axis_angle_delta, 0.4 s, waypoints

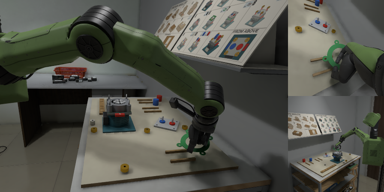R 512 -532 868, -13 4 -99, 91 39 -11, 3, tips 18 32 108, 19 57 107, 6 44 64, -10 42 56. Base. Camera 76 -812 1193, 60 74 -30, 79 -61 7

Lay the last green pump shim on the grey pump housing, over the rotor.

position: 0.5 2.6 1.0; rotation: 0.46 -0.01 0.89 3.7; gripper: 0.0; thumb: 0.0 1.1 -0.6; index: 0.2 -0.8 -0.3; middle: 0.0 0.1 -0.1; ring: 0.0 0.1 -0.1
base: 0.0 0.0 0.0
